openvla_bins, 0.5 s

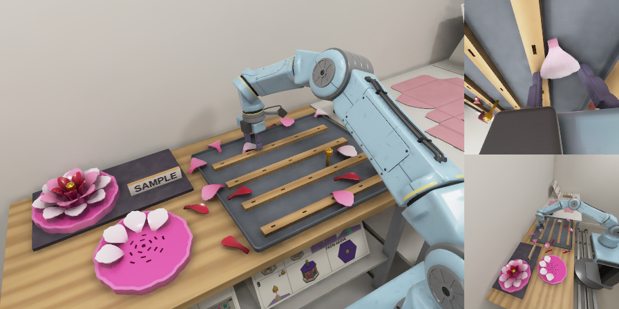R 82 -29 1021, 17 87 47, -51 -33 79, 52. Base. Camera 615, -8 -81 -59

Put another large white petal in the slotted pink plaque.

125 102 109 128 128 128 156 128 128 128
